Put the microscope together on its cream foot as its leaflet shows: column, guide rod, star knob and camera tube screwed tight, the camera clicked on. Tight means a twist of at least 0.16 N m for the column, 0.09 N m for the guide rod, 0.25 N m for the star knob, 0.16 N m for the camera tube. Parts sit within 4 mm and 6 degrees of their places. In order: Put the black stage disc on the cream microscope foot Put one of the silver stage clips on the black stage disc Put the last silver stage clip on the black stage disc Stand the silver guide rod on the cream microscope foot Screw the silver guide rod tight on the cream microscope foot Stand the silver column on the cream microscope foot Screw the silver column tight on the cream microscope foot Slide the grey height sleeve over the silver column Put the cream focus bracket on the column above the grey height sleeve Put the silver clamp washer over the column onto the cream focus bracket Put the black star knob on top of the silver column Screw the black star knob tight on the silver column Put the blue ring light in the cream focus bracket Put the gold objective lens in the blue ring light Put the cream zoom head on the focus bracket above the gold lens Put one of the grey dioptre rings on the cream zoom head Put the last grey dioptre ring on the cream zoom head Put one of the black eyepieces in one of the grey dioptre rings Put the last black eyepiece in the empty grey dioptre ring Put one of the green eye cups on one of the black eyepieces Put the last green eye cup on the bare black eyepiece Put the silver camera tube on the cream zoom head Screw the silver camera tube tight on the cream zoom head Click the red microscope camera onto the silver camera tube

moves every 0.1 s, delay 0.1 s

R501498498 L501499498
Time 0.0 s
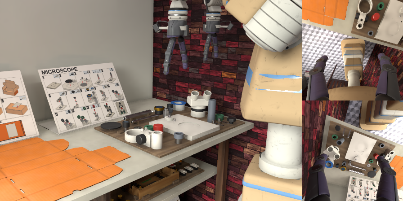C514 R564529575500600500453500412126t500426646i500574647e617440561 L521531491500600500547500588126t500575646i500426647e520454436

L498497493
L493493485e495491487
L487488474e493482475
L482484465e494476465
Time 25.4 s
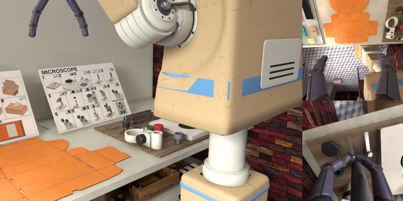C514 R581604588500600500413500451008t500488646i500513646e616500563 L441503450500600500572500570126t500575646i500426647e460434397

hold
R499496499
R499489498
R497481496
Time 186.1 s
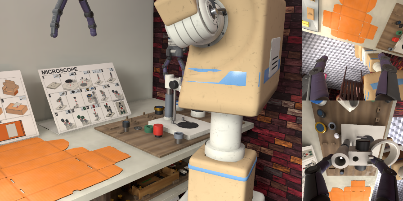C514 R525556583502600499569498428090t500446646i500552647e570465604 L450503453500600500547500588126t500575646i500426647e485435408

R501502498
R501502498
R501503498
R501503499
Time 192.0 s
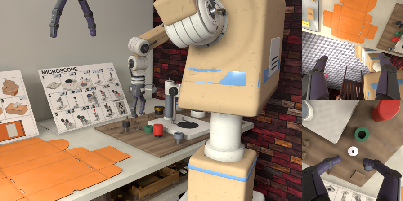C514 R486597566501600500470500405051t500465634i500532630e529496582 L450503452500600500547500588126t500575646i500426647e485435408

Rt500502501i500496499e498501497
Rt500499502i500500501
Rt500501499i500499500
R502499500i500502500
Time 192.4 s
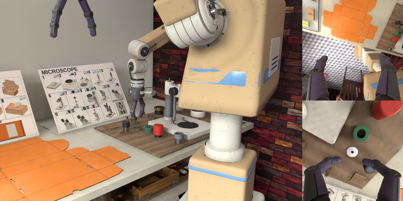C514 R485599566500600500470500405047t500467632i500531631e528498581 L450503452500600500547500588126t500575646i500426647e486435408

Rt500501497
R502499501i500501500
hold
R502499501
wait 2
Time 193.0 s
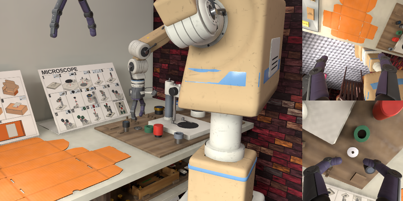C514 R486599566500600500470500405048t500467630i500532630e528498581 L450503452500600500547500588126t500575646i500426647e485435408

hold
R502505499
R502513499501501501500
R501519499
R501519499
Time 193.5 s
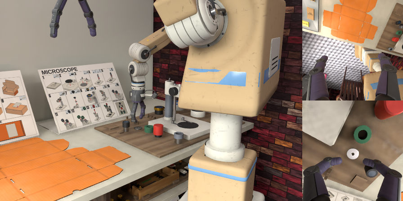C514 R486603566500600500469500405048t500467630i500532630e528500581 L450503452500600500547500588126t500575646i500426647e486435408

R501517500
R501514500
R501508500
hold
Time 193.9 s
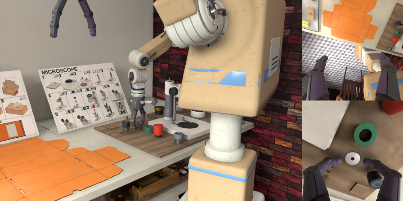C514 R486610566500600500469500405048t500467630i500532630e528506579 L450503452500600500547500588126t500575646i500426647e486435408

hold
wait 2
R502500500
hold
R501501500
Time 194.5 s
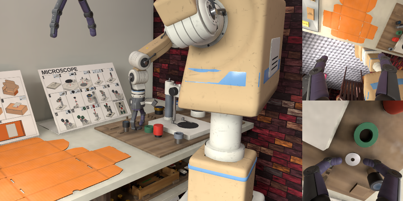C514 R486611566500600500469500405048t500467630i500532630e528506579 L450503452500600500547500588126t500575646i500426647e485435408

R501500499
R501500499
hold
hold
Rt500504500i500496501
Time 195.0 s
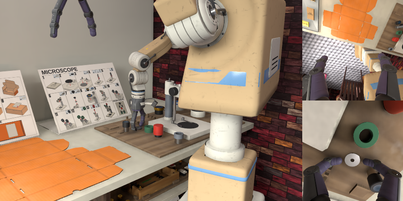C514 R486611566500600500469500405048t500467630i500531630e527507578 L450503452500600500547500588126t500575646i500426647e485435408

hold
Ri500495500
Rt500506500i500495500
Ri500495500
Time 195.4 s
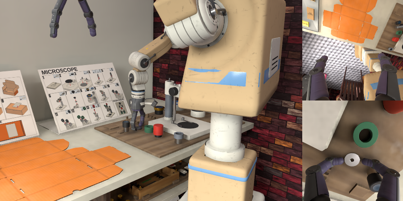C514 R485611566499600500469500405040t500471630i500528631e527507578 L450503452500600500547500588126t500575646i500426647e485435408

Rt500504500i500495500
R502499500t500497500i500495500
Rt500499499i500498499
R502500500t500502499i500496498
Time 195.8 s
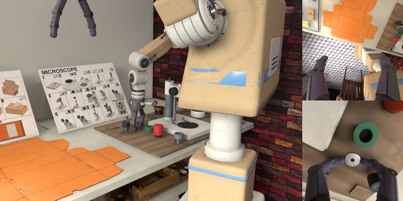C514 R486611566499600500469500405034t500474630i500524631e527507578 L450503452500600500547500588126t500575646i500426647e485435408

Rt500503499
R501500500t500504500i500495499
hold
R501501500t500503499
hold
hold
R501500500
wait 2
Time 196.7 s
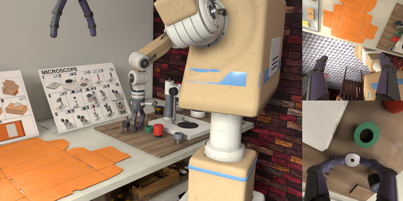C514 R486611566500600500469500405033t500474629i500524630e527507578 L450503452500600500547500588126t500575646i500426647e485435408

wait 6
R501497500
R501495500
R502494500
R502492500
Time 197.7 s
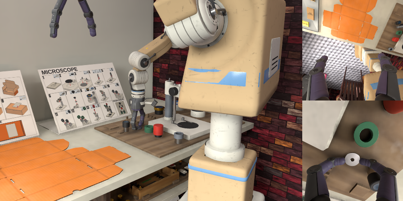C514 R485610566499600501469500405032t500475629i500523630e528507578 L450503452500600500547500588126t500575646i500426647e485435408

R502488499
R502485499
R503482500
R506479501500501500500
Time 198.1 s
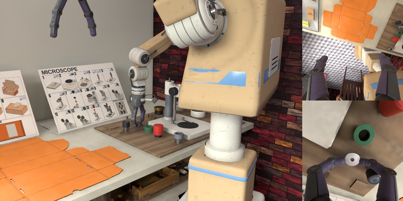C514 R486606566499600501469500405032t500475629i500523630e528504580 L450503452500600500547500588126t500575646i500426647e486435408

R508476502500502500500
R510473502500502499500t500504499i500495498
R510473503499502499500
R511473503500503500500
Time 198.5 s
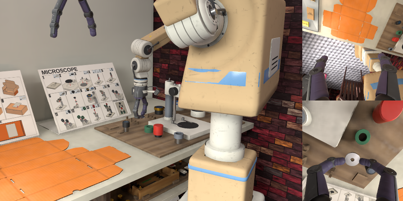C514 R489596567500600501467501406032t500475630i500523630e531498584 L450503452500600500547500588126t500575646i500426647e485435408

R510473502500503500500
R510473502
R510474502500502499500
R510473502500502499500e508482506
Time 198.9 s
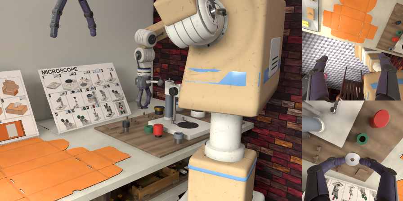C514 R492586568499600501464500407031t500475630i500523630e535491589 L450503452500600500547500588126t500575646i500426647e485435408

R510473501499502499500e509481506
R510473502500502500500e509482505
R511474503500502500500e509483504
R511474504500502500500e510485505
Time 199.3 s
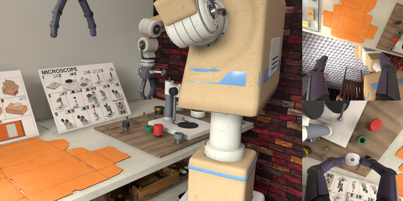C514 R496576569499600501461500408031t500475630i500523630e539483592 L450503452500600500547500588126t500575646i500426647e485435408

R512475505e511485505
R513475507500501499500e513483505
R514476509500500499500e514479503
R515478510e516482505
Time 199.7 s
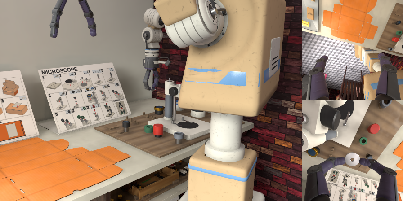C514 R500566572499600501459500409031t500475630i500523630e544476594 L450503452500600500547500588126t500575646i500426647e485435408

R516479512500498500500e517486506
R516481513
R516482514500498499500
R517483515e518488505
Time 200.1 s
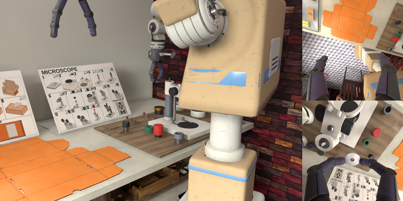C514 R506558577499600501461500408031t500475630i500523630e552470597 L450503452500600500547500588126t500575646i500426647e486435408

R517484515500501499500e519486504
R518485515500505500500e520488504
R518488513500510500500
R517491512500515500500
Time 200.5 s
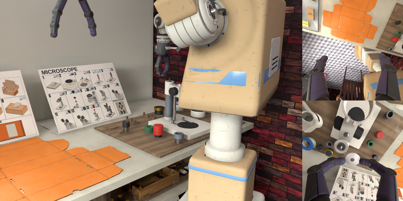C514 R513552583499600500458500409031t500475630i500523630e561465600 L450503452500600500547500588126t500575646i500426647e485435408

R514493509500517499500
R511495507500517499500
R508497504500515500500
R508499503500513500500
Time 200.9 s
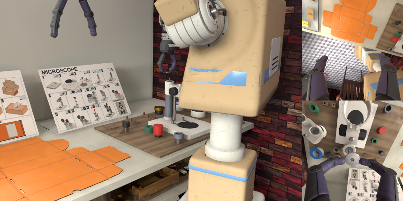C514 R518550587500600500438500421031t500475630i500523630e567465602 L450503453500600500547500588126t500575646i500426647e485435408

R507502503500511500500
R506506502500510499500
R504509501
R502509500501503500500
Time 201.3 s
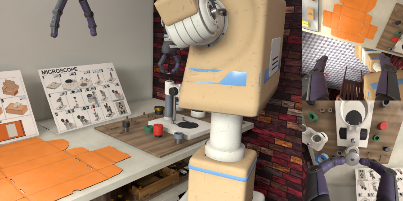C514 R520552589500600500427500432031t500475630i500523630e569466604 L450503453500600500547500588126t500575646i500426647e485435408

R501505499
hold
hold
hold
hold
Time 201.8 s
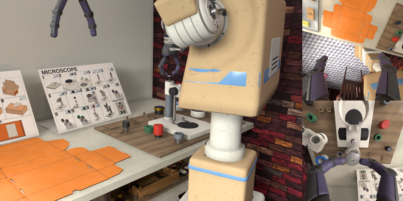C514 R521554589500600501426501433031t500475630i500523630e569468605 L450503453500600500547500588126t500575646i500426647e485435408

R500498499
R500498498
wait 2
R500499499
hold
R501500499
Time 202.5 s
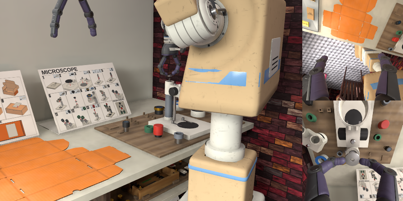C514 R520554589500600501426501433031t500475630i500523630e569468604 L450503453500600500547500588126t500575646i500426647e485435408

R501501499
R501503499
R501504498
R502504498
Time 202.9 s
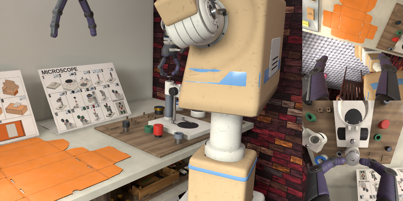C514 R520555589500600501426501433031t500475630i500523630e568468605 L450503453500600500547500588126t500575646i500426647e485435408

R502504499
R501504499500500501500
R500504499
R500503499
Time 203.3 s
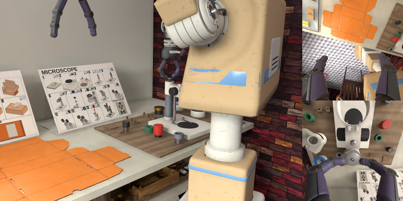C514 R520557588500600501426500433031t500475630i500523630e568470605 L450503453500600500547500588126t500575646i500426647e485435408

R501503499
R501504499
R501504499
R501502499
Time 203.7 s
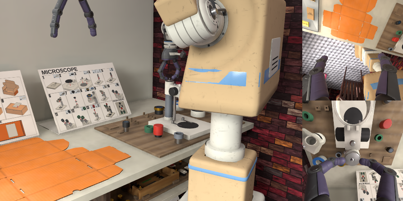C514 R520559588499600501426500433031t500475630i500523630e568471605 L450503453500600500547500588126t500575646i500426647e485435408

R501500499
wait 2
Rt500502499i500497499
Rt500499500i500499500
Rt500498500i500502500
Rt500495500i500505500
Rt500493501i500510501
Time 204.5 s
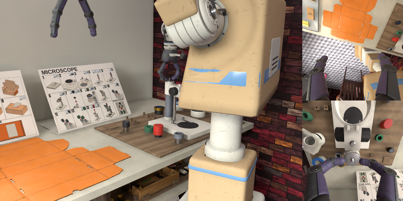C514 R520560588499600501426500433032t500474630i500523630e568471606 L450503452500600500547500588126t500575646i500426647e485435408

hold
Ri500505501
hold
hold
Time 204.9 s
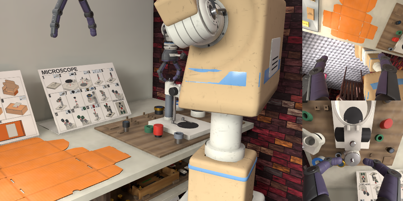C514 R520560588499600501426500433049t500467631i500532631e568471606 L450503453500600500547500588126t500575646i500426647e485435408

R501497499
R501493499e499494497
R501486499
R500482499
R501481499
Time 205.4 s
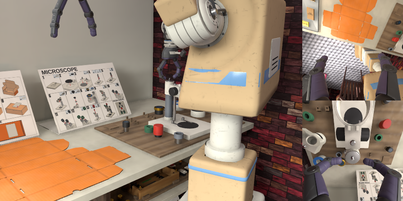C514 R520557588499600501426500433049t500467631i500532631e568469605 L450503453500600500547500588126t500575646i500426647e486435408

R501485499
hold
hold
hold
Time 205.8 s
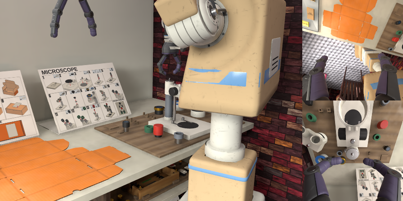C514 R520553588499600501426500433049t500467631i500532631e570467604 L450503453500600500547500588126t500575646i500426647e486435408

B500500499
R501498499 B498504492
B496511478
R501498498500500500500 B494519462
B492525449
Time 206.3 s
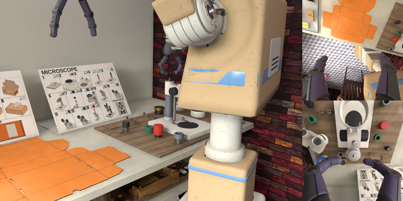C514 R523553588499600500424500435049t500467631i500532631e573467602 L450503454500600500549500587126t500575646i500426647e483435408

B490531437
B488535428
B488537424
B488537426
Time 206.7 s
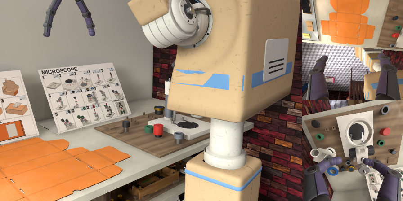C514 R540553580500600500414500449049t500467631i500532631e592467586 L445503461500600500563500577126t500575646i500426647e471435410

B489536427
B490530438
B491526447
B493519462
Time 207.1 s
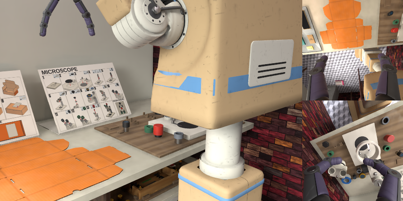C514 R558552568500600501406500467049t500467631i500532631e610467563 L441503469500600500577500563126t500575646i500426647e456435415

B496511478
hold
hold
hold
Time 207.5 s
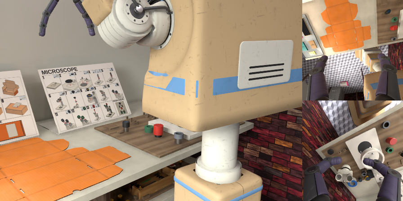C514 R564552562500600501403500474049t500467631i500532631e615467554 L440503473500600500582500557126t500575646i500426647e451435418

hold
hold
hold
hold
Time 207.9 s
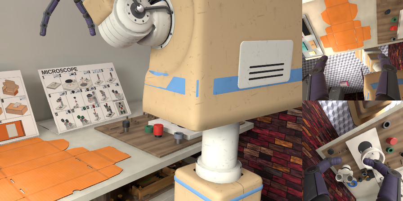C514 R564553562500600501404500474049t500467631i500532631e615467554 L440503473500600500582500558126t500575646i500426647e451435417

hold
hold
Rt500495505i500505505
Rt500486512i500518513
Rt500472515i500532515
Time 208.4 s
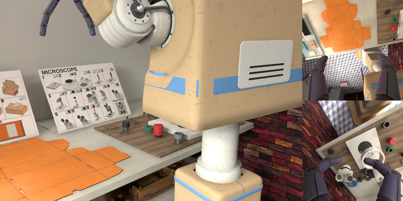C514 R564553562500600501404500474056t500464634i500536635e615467554 L440503473500600500582500558126t500575646i500426647e451435417

Rt500466510i500533509
Rt500476503
Rt500488499i500509500
Ri500503500
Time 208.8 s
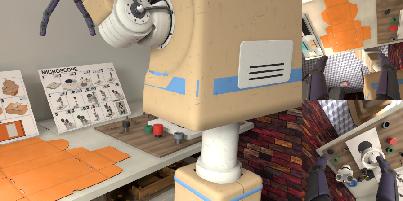C514 R564553562500600501404500474126t500427647i500573647e615467554 L440503473500600500582500558126t500575646i500426647e451435417

hold
R501499499500499500500t500505500i500494500
R505504503500494500500t500512500i500488500
R509510507500487500500t500511499
R515518513500479500500t500509499i500491499
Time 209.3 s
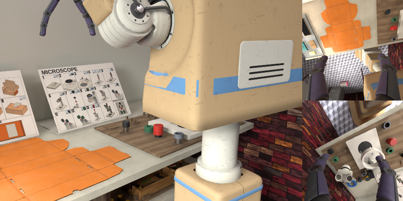C514 R565553563500600501404500470118t500432647i500567648e616467554 L440503473500600500582500558126t500575646i500426647e451435417

R520524517500472500500t500506499i500490499
R523527520501467500500t500505500i500489499
R524528521501465500500t500506500i500489500
R525529522501464500500t500507500i500487500
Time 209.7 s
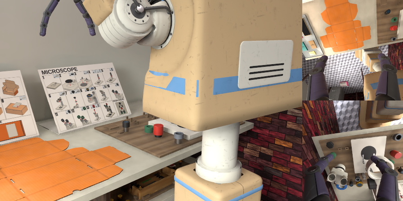C514 R572563570500600500421500438095t500443646i500554646e620473556 L440503473500600500582500558126t500575646i500426647e451435417

R525529521501465500500t500507500i500487500e509520503
R524529521501465499500t500508500i500488500e509523503
R524528521501464500500t500508500i500495500e506525503
R524529522501464500500t500508500i500496500e508527502
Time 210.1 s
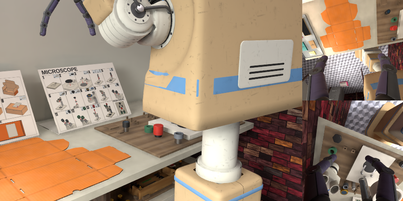C514 R582575579500600500460500408071t500452646i500539646e625481557 L440503473500600500582500558126t500575646i500426647e451435417

R523527521501466500500t500508500i500498500e505523502
R521525518501470500500t500501500i500497500e500519502
R515519514501476500500t500503500i500492499e498516502
R509517507501485500500t500501500i500498500
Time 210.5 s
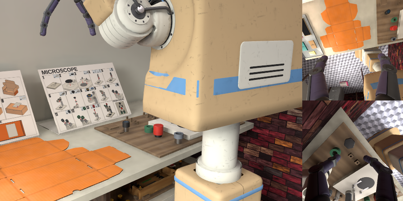C514 R591587588500600499507499400059t500460646i500536647e627491557 L440503473500600500582500558126t500575646i500426647e451435417

R505515503501492500500t500506499i500495499
R502508501501496500500t500503500i500504500
hold
Ri500504501
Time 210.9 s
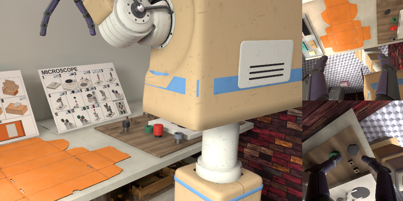C514 R594594591500600499522500402050t500464645i500531646e626495558 L440503473500600500582500558126t500575646i500426647e451435417

R500498498
R500500498
R502505498
R503511498
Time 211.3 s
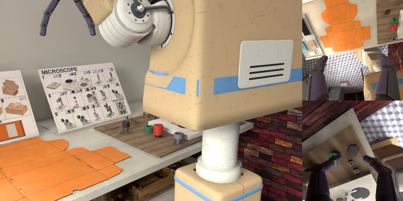C514 R594594591500600500522500403055t500464646i500535647e627495558 L440503473500600500582500558126t500575646i500426647e451435417

R504516498
R503518498
R501517498501501500500
R500513498
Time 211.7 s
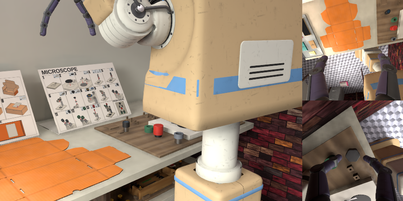C514 R595601591500600500522500402055t500464646i500535647e626498558 L440503473500600500582500558126t500575646i500426647e451435417

R500507498
hold
R500498499500500500500
hold
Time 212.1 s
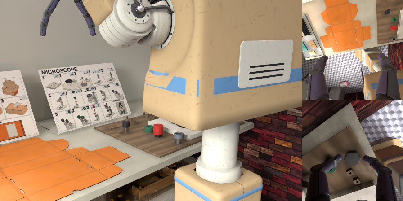C514 R596604590500600500521500402055t500464646i500535647e625501558 L440503473500600500582500558126t500575646i500426647e451435417

hold
Rt500505500i500495500
hold
Rt500505500i500495500
Rt500505500i500495500
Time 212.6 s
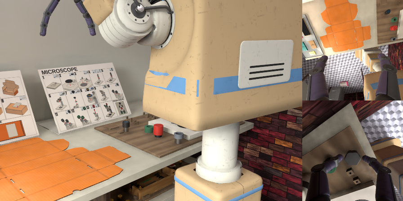C514 R595604590500600500521500402048t500468646i500532647e625500558 L440503473500600500582500558126t500575646i500426647e451435417

Rt500505500i500495500
Rt500505500i500495500
Rt500499500i500498500
Rt500506498i500490497
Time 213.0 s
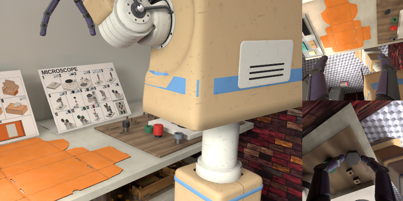C514 R595604591500600500521500402039t500473646i500528647e625500558 L440503473500600500582500558126t500575646i500426647e451435417

Rt500512496i500481494
Rt500518494i500476491
Rt500517495
Ri500476492
